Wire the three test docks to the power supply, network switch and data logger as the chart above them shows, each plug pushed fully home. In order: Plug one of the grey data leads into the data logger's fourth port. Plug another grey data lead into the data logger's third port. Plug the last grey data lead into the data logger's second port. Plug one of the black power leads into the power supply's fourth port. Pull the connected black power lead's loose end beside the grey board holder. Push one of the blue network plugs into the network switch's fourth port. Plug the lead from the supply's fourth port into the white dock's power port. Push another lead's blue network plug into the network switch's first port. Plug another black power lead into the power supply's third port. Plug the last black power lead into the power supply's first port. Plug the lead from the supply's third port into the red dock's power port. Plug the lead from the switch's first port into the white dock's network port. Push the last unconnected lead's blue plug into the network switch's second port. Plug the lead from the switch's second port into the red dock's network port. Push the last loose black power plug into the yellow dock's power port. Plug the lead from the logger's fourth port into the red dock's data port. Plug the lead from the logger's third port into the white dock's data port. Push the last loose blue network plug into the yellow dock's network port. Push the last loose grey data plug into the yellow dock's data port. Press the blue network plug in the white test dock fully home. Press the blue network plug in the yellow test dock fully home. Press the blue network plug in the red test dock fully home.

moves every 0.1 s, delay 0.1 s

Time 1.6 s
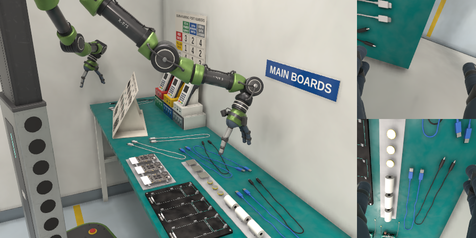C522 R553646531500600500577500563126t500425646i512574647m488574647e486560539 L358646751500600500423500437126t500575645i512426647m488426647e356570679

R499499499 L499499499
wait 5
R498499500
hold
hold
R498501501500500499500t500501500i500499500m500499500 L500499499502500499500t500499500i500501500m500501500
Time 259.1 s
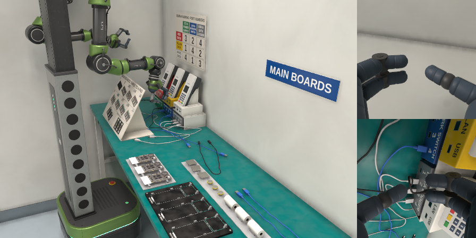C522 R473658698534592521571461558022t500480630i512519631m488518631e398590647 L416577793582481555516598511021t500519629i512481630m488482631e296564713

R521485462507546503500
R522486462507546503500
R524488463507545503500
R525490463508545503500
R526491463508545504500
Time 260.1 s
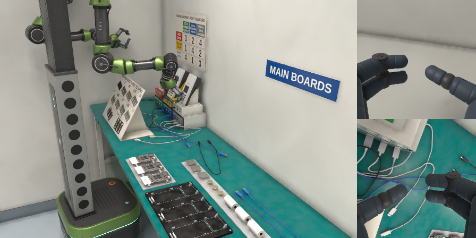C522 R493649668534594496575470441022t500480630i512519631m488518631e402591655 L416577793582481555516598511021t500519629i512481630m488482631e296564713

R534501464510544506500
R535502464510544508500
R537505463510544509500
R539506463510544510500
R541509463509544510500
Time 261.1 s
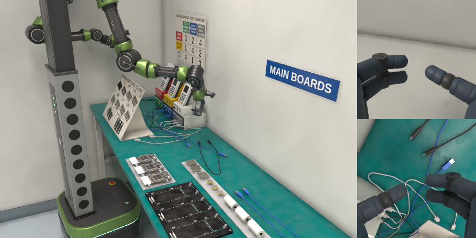C522 R526656637500600499457499410022t500480630i512519631m488518631e436587648 L416577793582481555515598511021t500519629i512481630m488482631e296564713

R530515481500545499500
R525513485499543498500
R518510490499537498500
R511507494499530498500
R505504498499520498500
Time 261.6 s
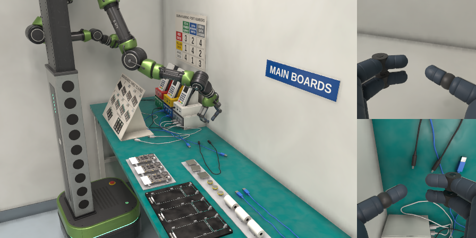C522 R538662630499600501413500451022t500480630i512519631m488518631e443584645 L416577793582481555515598511021t500519629i512481630m488482631e296564713

hold
hold
hold
hold
hold
hold
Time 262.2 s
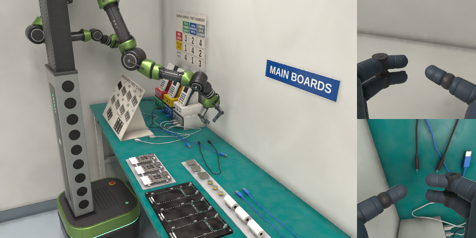C522 R539663630501600500407501463022t500480630i512519631m488518631e442585646 L416577793582481555515598511021t500519629i512481630m488482631e296564713

hold
R499498501
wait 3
R499500500
R499505500e501505500 L499505500e500505500
R499513500e501513500 L499513500e500513500
R499522500e501521500 L499523500e500521500
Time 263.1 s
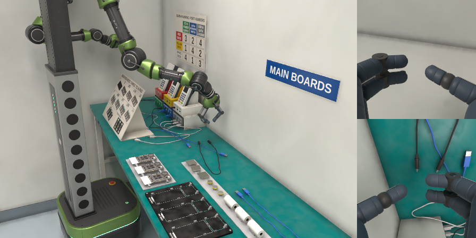C522 R539663630501600500407501463022t500480630i512519631m488518631e442585647 L416577793582481555516598511021t500519629i512481630m488482631e296564713

R499527501e501525500 L499528501e500526500
R499527501e501526500 L499529501e500527500
R499523501500500500500e500526500 L499524501e500526500
R499514500e500520500 L498515500e500519499
hold
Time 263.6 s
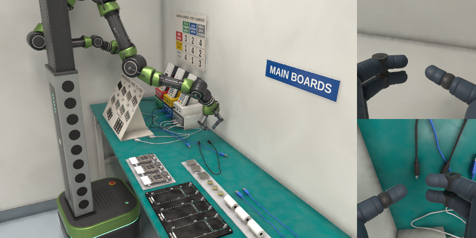C522 R539674630500600500407500463022t500480630i512519631m488518631e442594646 L416588793582481555516598511021t500519629i512481630m488482631e296574713

L498501500
hold
hold
hold
R499515501500504501500
R499530502500508501500
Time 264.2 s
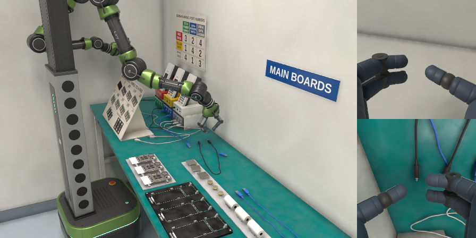C522 R539675630500600500407500463022t500480630i512519631m488518631e442597647 L416590793582481555515598511021t500519629i512481630m488482631e295576713

R498541502500508501500
R499540501
R499532500
R499524500500501499500
R499513500
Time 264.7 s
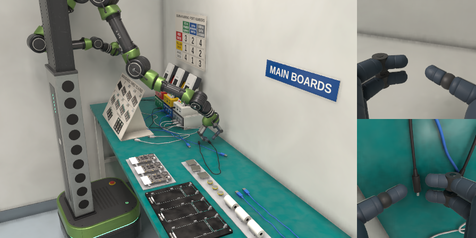C522 R539689630499600500405499470022t500480630i512519631m488518631e448595645 L416590793582481555515598511021t500519629i512481630m488482631e296576713

R498506501
hold
hold
hold
Rt500505501i500495500m500495500
hold
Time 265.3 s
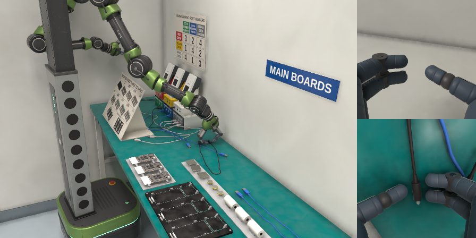C522 R539693630500600500404500471021t500480629i512519631m488518631e450594645 L416590793582481555516598511021t500519629i512481630m488482631e296576713

Ri500495500m500494500
Rt500505500i500495500m500494500
Rt500506500i500495500m500494500
Ri500495500m500494500
Rt500500499i500495500m500500499
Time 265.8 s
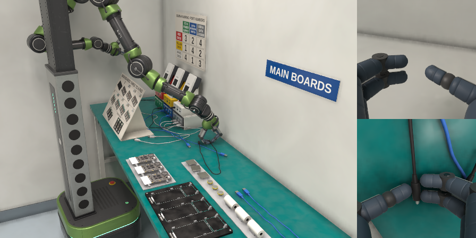C522 R539693631500600500404500471008t500486630i512512631m488511631e450594645 L416590793582481555516598511021t500519629i512481630m488482631e296576713

Rt500501499i500499499m500498499
Rt500504497i500498498m500497497
Rt500506497m500496498
hold
Ri500498499
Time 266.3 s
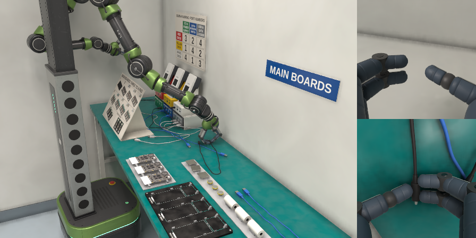C522 R539693630500600500404500471006t500487629i512510630m488510631e450594645 L416590793582481555516598511021t500519629i512481630m488482631e296576713

R499498500t500504499
R499495500
R499489500t500503499
R499483500m500497499
R499478500
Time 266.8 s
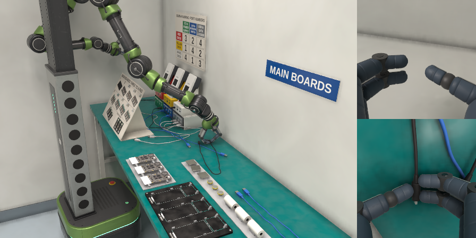C522 R539692630500600500404500471006t500488629i512511631m488510631e449594645 L416590793582481555515598511021t500519629i512481630m488482631e295576713

R499474500
R499472500
R498475501
R499481501
R499489501
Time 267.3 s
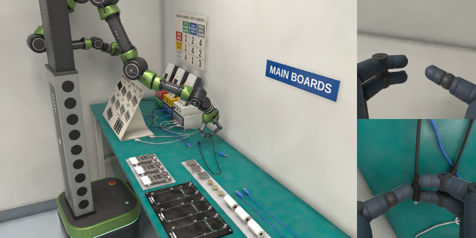C522 R539682630500600500404500471006t500488629i512511631m488510631e443597647 L416590793582481555516598511021t500519629i512481630m488482631e295576713

hold
hold
hold
hold
hold
R499480494499486500500
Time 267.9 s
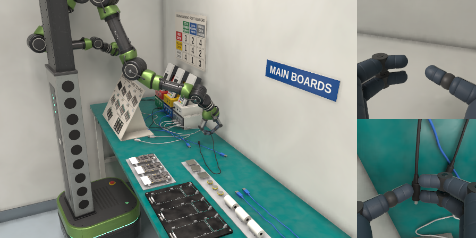C522 R539679631500600500404500471006t500488629i512511631m488510631e442597647 L416590793582481555515598511021t500519629i512481630m488482631e296576713

R498460487499472499500i500497498m500496498
R497440481497461497500
R496433479495457494500t500504498
R495430478490459489500i500496498
R493429478485463484500t500505498m500496498
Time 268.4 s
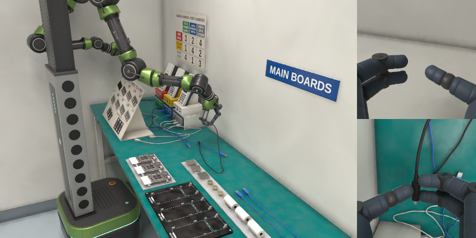C522 R538661624505600497425501434005t500488629i512511631m488510631e442597644 L416590792582481555516598511021t500519629i512481630m488482631e296576713

R491430480478469478500
R490431481472472474500
R491434483468471476500
R491438483465468482500
R493444485463465489500
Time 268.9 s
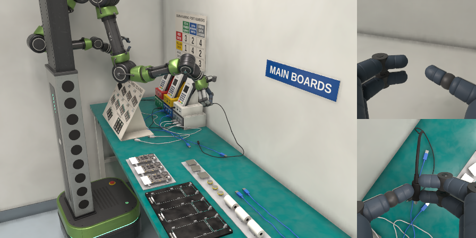C522 R536632615542587473462491408005t500488629i512511631m488510631e430601647 L416590793581481555516598511021t500519629i512481630m488482631e296576713

R494451486462464495500
R496457488461464500500
R496462490461464504500
R496466492461464507500
R496469493461465509500 L499500501
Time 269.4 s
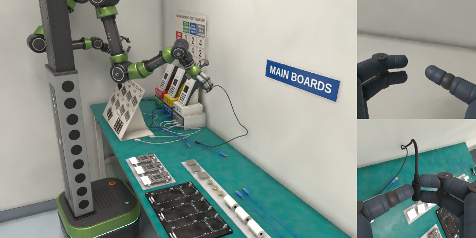C522 R535612609565565460508442419005t500488629i512511631m488510631e427601648 L416590792582481555516598511021t500519629i512481630m488482631e296576713

R497471493460466510500
R497473494460467511500
R498474495460468513500
R498475495460469515500
R498475496460470517500
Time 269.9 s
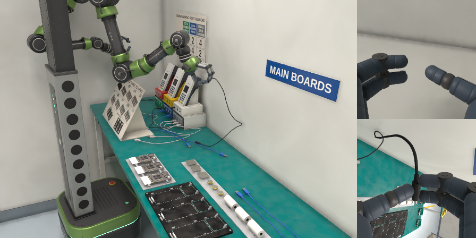C522 R534600606576552462547415477005t500488629i512511631m488510631e430601648 L416590793582481555516598511021t500519629i512481630m488482631e296576713

R498476496460471520500
R498475496460472522500
R499474496460474525500
R499472496461476526500t500504498i500495497
R500469497460477527500
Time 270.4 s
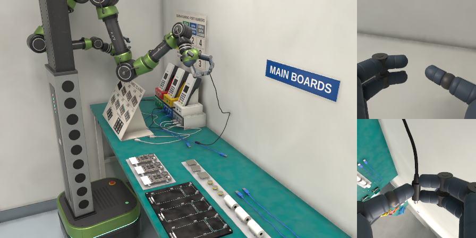C522 R534591604577553464564434540005t500488629i512511631m488510631e434600649 L416590793582481555516598511021t500519629i512481630m488482631e296576713

R500466497460478528500
R500461497460479528500
R500452497460481527500
R500444497461482525500
R500435496466482520500
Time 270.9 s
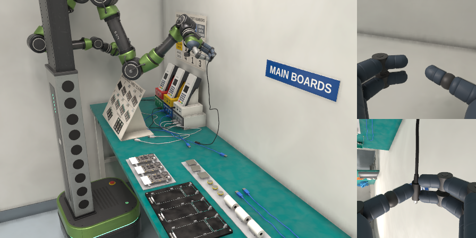C522 R534577603568559456557496582005t500488629i512511631m488510631e441598651 L416590793582481555516598511021t500519629i512481630m488482631e296576713

R498430496474482514500
R496427496486479507500
R493427495497475501500
R489432495506468497500
R485437496512461495500
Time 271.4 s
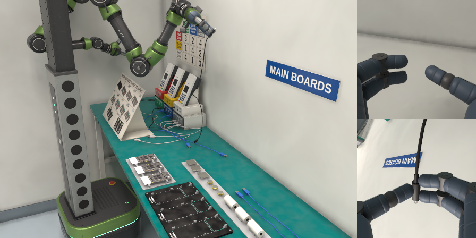C522 R534548601570556456529534590005t500488629i512511631m488510631e451593649 L416590793582481555516598511021t500519629i512481630m488482631e296576713

R479448498514457495500
R474459499514456495500
R466470501513457495500
R456479505513457495500
R447485510513457495500
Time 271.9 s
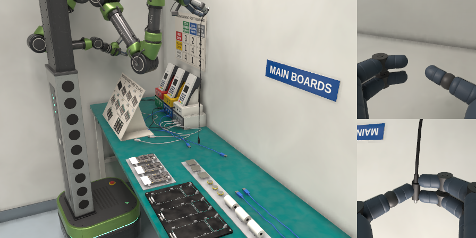C522 R526527601583553518470515594005t500488629i512511631m488509631e458583624 L416590792582481555516598511021t500519629i512481630m488482631e296576713

R439492516513457496500
R437500521512459498500
R442516526508463502500
R452533530504468505500
R466549531499475507500
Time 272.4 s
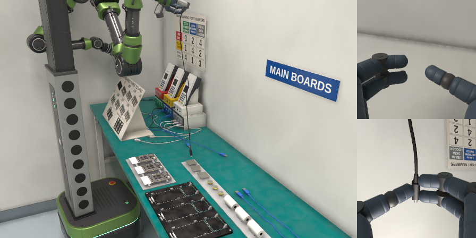C522 R503525608562545564426505568005t500488629i512511631m488509631e442583606 L416590792582481555516598511021t500519629i512481630m488482631e296576713

R477559531496481507500
R485564530494486507500
R491565531492488507500
R497564534491489506500
R504562537490490506500i500494497m500496498
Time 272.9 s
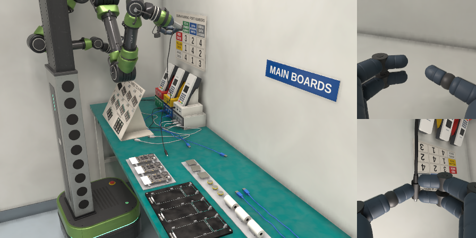C522 R492551622536555575410501543004t500489629i512510631m488509631e432594621 L416590793582481555516598511021t500519629i512481630m488482631e296576713

R511559540489490505500
R516556543488491505500
R519554545488492504500
R520553547487493504500
R517552547486495504500
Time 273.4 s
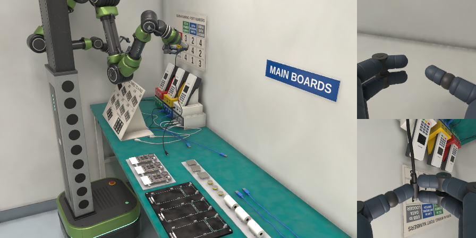C522 R497576639522569570405500530003t500489629i512509630m488509631e425601642 L416590793582481555515598511021t500519629i512481630m488482631e296576713

R513553548485497504500
R504553548483501505500
R494554548482505506500
R484553547480509506500
R477552547479513507500t500503499i500499500m500497499
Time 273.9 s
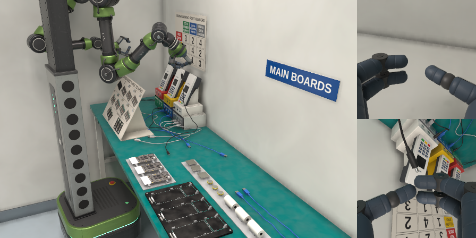C522 R500600659514584552404499529000t500491628i512505628m488506629e412603655 L416590793581481555515598511021t500519629i512481630m488482631e296576713

R472550547479516508500t500503499
R469548546480518509500
R468547546481519509500t500502499i500499500m500498499
R468546546483519509500
R468544547485519508500m500498500
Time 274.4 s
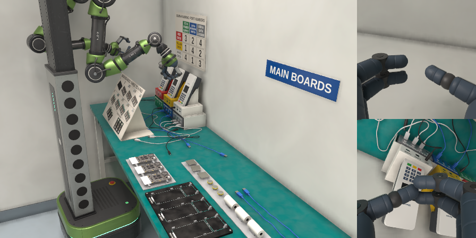C522 R488621678511597522414499551000t500494627i512505628m488504629e392602651 L415590793581481555516598511021t500519629i512481630m488482631e296576713

R468543548488517507500t500502500i500499500
R468542550491515507500
R469542552494513506500i500499500
R471541554496511505500t500502499i500498500m500498499
R473540556498509504500m500497499
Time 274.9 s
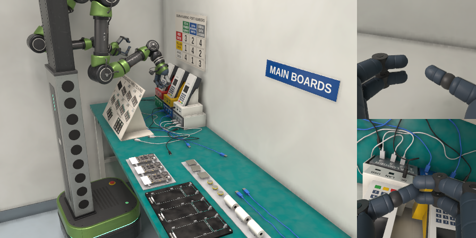C522 R475638695506600505427501568000t500494628i512505629m488504629e399602646 L416590793582481555516598511021t500519629i512481630m488482631e296576713

R475538558500507504500t500503499
R477537559501506503500
R479536561502504502500i500498499
R481535562502504502500m500497499
R482534563
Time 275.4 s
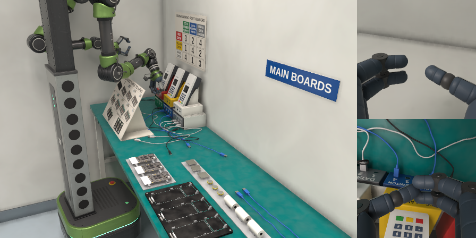C522 R464654719503600502435500576000t500495628i512504629m488503630e410603656 L416590793581481555516598511021t500519629i512481630m488482631e296576713

R483533563501504502500
R483535562499505501500t500503498
R482538557499507501500
R482546544499509500500
R484549529500509500500
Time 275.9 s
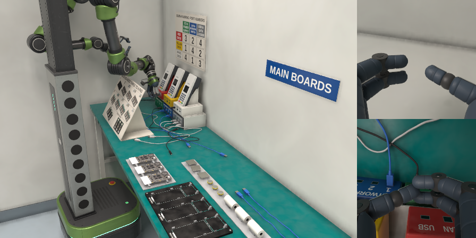C522 R456671747502600501440501580000t500495628i512504629m488503630e417600678 L416590793581481555516598511021t500519629i512481630m488482631e296576713

R489537514501507500500
hold
hold
hold
hold
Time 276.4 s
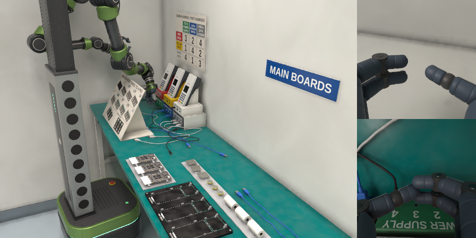C522 R452682753502600501447500585000t500495628i512504629m488503630e419597690 L416590793582481555516598511021t500519629i512481630m488482631e296576713

hold
hold
hold
R501500499
hold
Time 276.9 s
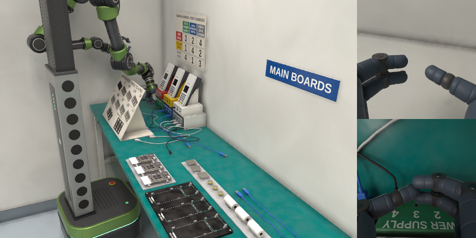C522 R453682753502600501447500585000t500495628i512504629m488503630e419597689 L416590793582481555516598511021t500519629i512481630m488482631e296576713

hold
R500500499
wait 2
R500501500
R505510504500502500500
R510519507500504500500
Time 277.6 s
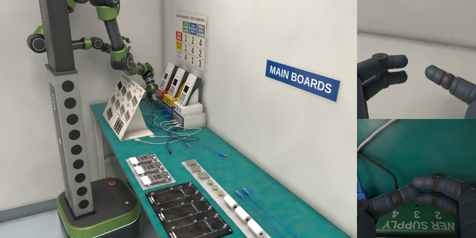C522 R453683753502600501447500585000t500495628i512504629m488503630e419597689 L416590793582481555516598511021t500519629i512481630m488482631e296576713

R510519507
hold
hold
hold
R500499498
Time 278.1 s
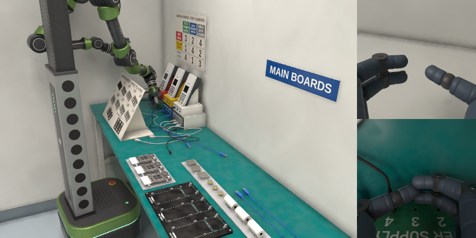C522 R456688755502600501450500586000t500495628i512504629m488503630e422593697 L416590793582481555516598511021t500519629i512481630m488482631e296576713

hold
hold
R499480498502501499500
R499461495506502499500t500499499i500501500m500502499
R502447485512502497500t500492501i500508501m500509500
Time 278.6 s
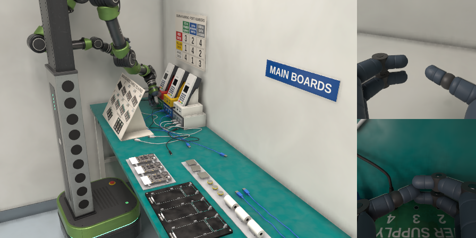C522 R456685755503600502450500587000t500495628i512504629m488503630e422594695 L416590793582481555516598511021t500519629i512481630m488482631e296576713

R507445474518502496500t500488502i500512502m500513501
R513447461518504495500t500489502i500512501m500512501
R519450453516507495500t500493501
R524457446511511495500
R527464442506513495500i500501500
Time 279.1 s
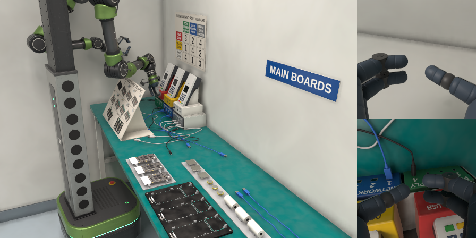C522 R461664743509597524455483588016t500483630i512516630m488516630e415602669 L416590793582481555516598511021t500519629i512481630m488482631e296576713

R529471439503515496500
R529476437501516497500
R529481435500517498500
R528486434498518498500
R528490433497518498500
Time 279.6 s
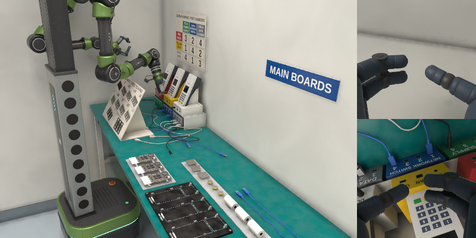C522 R472653720518595526472480594018t500482630i512517630m488517631e407603653 L416590793582481555516598511021t500519629i512481630m488482631e296576713

R528494432497518499500
R527497431497518499500
R525500431497519500500
R524503431497520501500
R523505430497521501500
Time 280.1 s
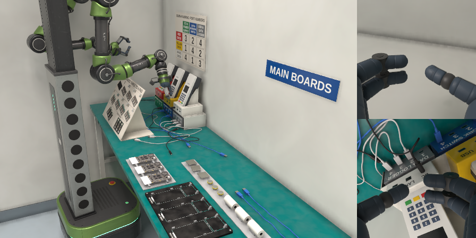C522 R484650692524595518497483598018t500482630i512517630m488517631e401603649 L416590793582481555516598511021t500519629i512481630m488482631e296576713

R521508429497521502500
R519510429497522503500
R517512429497522504500
R515513429498523505500
R512515429498524505500
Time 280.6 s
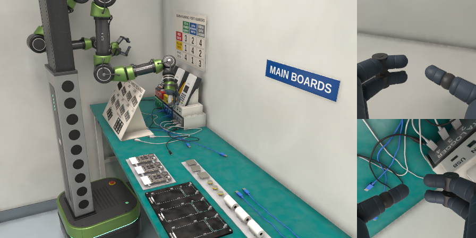C522 R494654660524597506530486594018t500482630i512517630m488517631e401603654 L416590793582481555516598511021t500519629i512481630m488482631e296576713

R509517429499526505500
R505519429499527505500
R502520429500527506500
R496521429501528506500
R491523430502530506500
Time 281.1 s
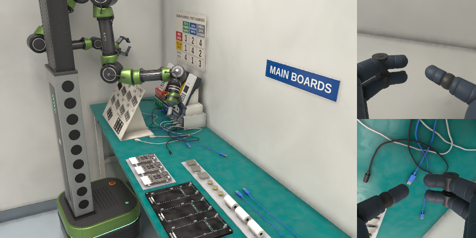C522 R497661630517599499563490577018t500482630i512517630m488517631e412603656 L416590793582481555516598511021t500519629i512481630m488482631e296576713

R484524434502531506500
R479525439502532506500
R478524450503531508500
R482523462503528510500
R488516477503520509500
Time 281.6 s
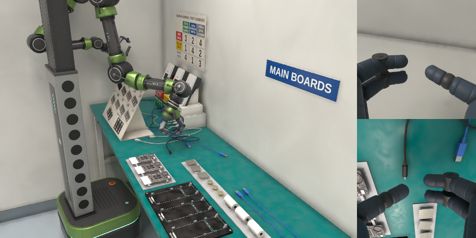C522 R490672605506600498591495542018t500482630i512517630m488517631e424602650 L416590793582481555516598511021t500519629i512481630m488482631e296576713

hold
hold
R499500500500501500500
R499499501
hold
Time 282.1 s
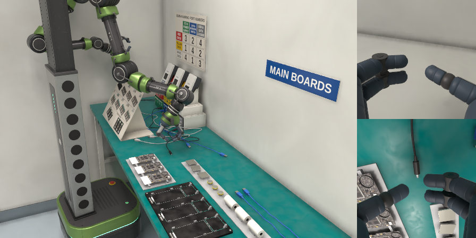C522 R488675600500600500596500529018t500482630i512517630m488517631e430600645 L416590793582481555515598511021t500519629i512481630m488482631e296576713

R500504501
R500517502500498500500
R500530504500497500500
R499538504
R499539504
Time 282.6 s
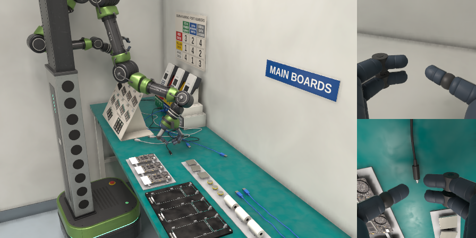C522 R488681601500600500595500531018t500482630i512517630m488517631e431600644 L416590793582481555516598511021t500519629i512481630m488482631e296576713

R499533502
R499524501
R499513500
hold
hold
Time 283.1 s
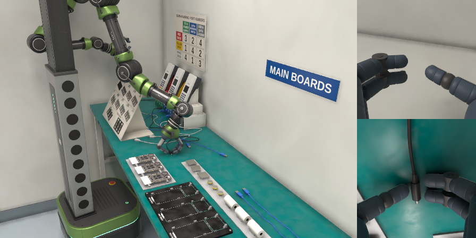C522 R488693602500600500595500531017t500482629i512517630m488517631e436599642 L416590793582481555516598511021t500519629i512481630m488482631e296576713

hold
hold
Rt500504501i500495500m500495500
hold
Ri500495500m500495500
Rt500505500i500495500m500495500
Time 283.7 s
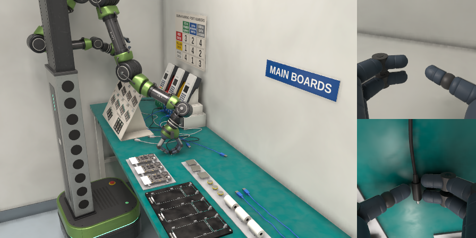C522 R488693602500600500595500531013t500484629i512514631m488514631e436599642 L416590793582481555516598511021t500519629i512481630m488482631e296576713

Rt500505500i500495500m500495500
Rt500501500i500495500m500499500
Rt500501499i500499499m500499499
Rt500504497i500498498m500498498
Rm500497498
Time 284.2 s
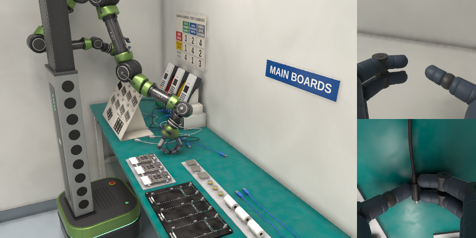C522 R488693602500600500595500531007t500486629i512510631m488511631e436599642 L416590793582481555516598511021t500519629i512481630m488482631e296576713

hold
R500499501
R500496501
R500492501t500503499
R499485500t500502500m500498499
